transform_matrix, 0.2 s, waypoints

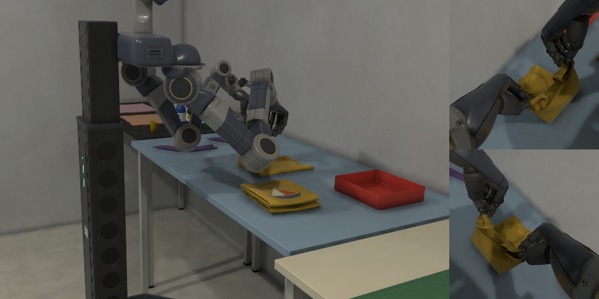R 479 -64 163, -6 13 -99, 93 36 -1, 0, tips 15 40 125, 21 52 126, 4 50 125, -13 47 122, -27 49 109. L 478 75 162, -5 -12 -99, -95 32 1, 0, tips 16 -40 125, 22 -52 126, 5 -51 124, -12 -47 121, -27 -49 110. Base. Camera -499 -1603 564, 45 86 -25, 89 -46 2
right matrix: -0.361 0.931 -0.056 0.479 0.922 0.365 0.127 -0.064 0.139 -0.006 -0.990 0.163; gripper: 0.000; thumb: 0.015 0.040 0.125; index: 0.021 0.052 0.126; middle: 0.004 0.050 0.125; ring: -0.013 0.047 0.122; little: -0.027 0.049 0.109
left matrix: -0.319 -0.947 -0.050 0.478 -0.939 0.322 -0.122 0.075 0.132 0.008 -0.991 0.162; gripper: 0.000; thumb: 0.016 -0.040 0.125; index: 0.022 -0.052 0.126; middle: 0.005 -0.051 0.124; ring: -0.012 -0.047 0.121; little: -0.027 -0.049 0.110
base: 0.000 0.000 0.000

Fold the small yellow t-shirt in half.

right matrix: -0.361 0.931 -0.063 0.506 0.923 0.366 0.121 -0.064 0.136 -0.014 -0.991 0.159; thumb: 0.019 0.076 0.107; index: 0.019 0.032 0.117; middle: 0.005 0.042 0.121; ring: -0.013 0.046 0.122; little: -0.028 0.049 0.109
left matrix: -0.317 -0.946 -0.063 0.505 -0.939 0.322 -0.122 0.075 0.136 0.020 -0.991 0.159; thumb: 0.019 -0.076 0.107; index: 0.019 -0.030 0.116; middle: 0.005 -0.045 0.121
